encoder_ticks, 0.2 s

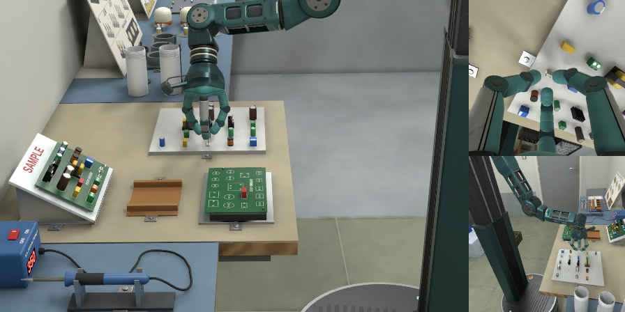R joints 0 16 66 40 -90 79, 454 71 41, 0 0 -100, 15 -99 0, 19, tips 0 -18 153, 15 9 152, -16 9 152. Torso joints 832. Base. Camera 115 1656 749, 15 -89 -43, -99 -16 -2
2047,2234,2804,2498,1025,2948,19,0,-18,153,15,9,152,-16,9,152,832,0,0,2048

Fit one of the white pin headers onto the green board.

2046,2235,2794,2498,1032,2944,21,0,-20,153,16,9,152,-17,9,152,832,0,0,2048
